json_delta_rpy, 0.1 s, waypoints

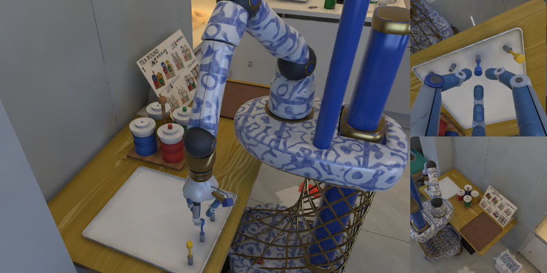R 204 425 847, 1 0 -100, 78 62 1, 27, tips 0 -21 146, 19 10 147, -18 11 147. Base. Camera -36 970 1558, 30 -74 -60, -93 -37 -1

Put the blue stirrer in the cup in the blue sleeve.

{"arm": {"position": {"x": -1.2, "y": 0.7, "z": -21.0}, "rotation": {"roll": -0.1, "pitch": 0.2, "yaw": 0.1}, "grip": 0.20, "thumb": {"thumb_x": 0.0, "thumb_y": -1.1, "thumb_z": 0.0}, "index": {"index_x": 1.8, "index_y": 0.6, "index_z": 0.0}, "middle": {"middle_x": -1.3, "middle_y": 0.6, "middle_z": 0.0}}, "base": {"forward": -0.2, "left": -0.1, "turn_left": 0.0}}
